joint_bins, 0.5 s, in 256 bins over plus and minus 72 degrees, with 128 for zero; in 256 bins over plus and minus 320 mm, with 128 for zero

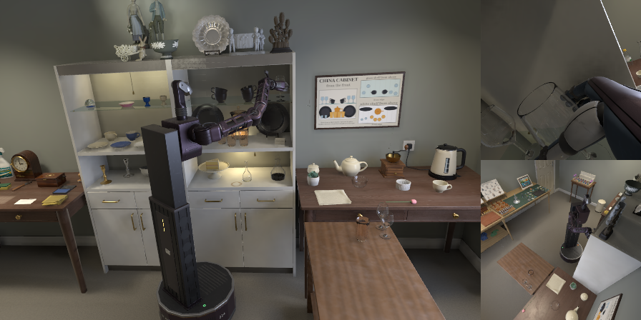R joints 97 23 -50 57 37 -59 107, 751 -150 1474, 74 61 -28, 63 -78 -3, 81, tips 13 -8 104, 18 89 104, 4 87 106, -10 84 102, -23 82 89. Torso joints 794. Base. Camera -1002 -1545 1790, 65 67 -35, 70 -71 -6

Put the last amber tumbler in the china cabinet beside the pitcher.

121 155 138 168 138 109 131 255 128 129 128 128 124 130 128 128 128 128 129 128 128 129 128 128 128 128 128
